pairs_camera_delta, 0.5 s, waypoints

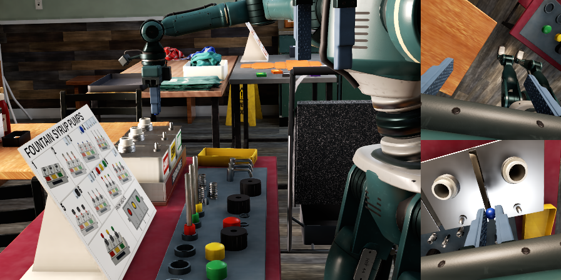R -148 -85 1766, 3 97 23, 9 -23 97, 14. L 144 -110 840, 3 97 23, -26 -21 94, 110. Base. Camera 499, -3 -97 -23

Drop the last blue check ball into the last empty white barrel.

R: position x=-39 y=-4 z=+53 rotation rx=+0.5 ry=+0.0 rz=+0.3 grip=-14 | L: position x=+0 y=+0 z=+0 | base forward=+0 left=+0 turn_left=+0.0
